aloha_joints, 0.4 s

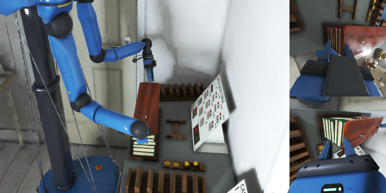R joints 27 5 88 39 -110 -30, 428 -242 211, 0 66 -75, -21 73 65, 38. L joints 30 1 98 35 -103 -30, 434 280 219, 19 -53 -83, -16 -85 51, 43. Torso joints 831. Base. Camera 514 -1353 1209, -6 82 -57, 100 8 2
[0.531, 0.013, 1.707, 0.605, -1.800, -0.520, 0.46, 0.464, 0.089, 1.540, 0.680, -1.917, -0.531, 0.41, 0.831, 0.000, 0.000, 0.000]

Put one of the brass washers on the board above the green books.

[0.469, -0.056, 1.865, 0.491, -1.733, -0.706, 0.46, 0.458, 0.052, 1.630, 0.595, -1.928, -0.811, 0.41, 0.831, 0.000, 0.000, 0.000]
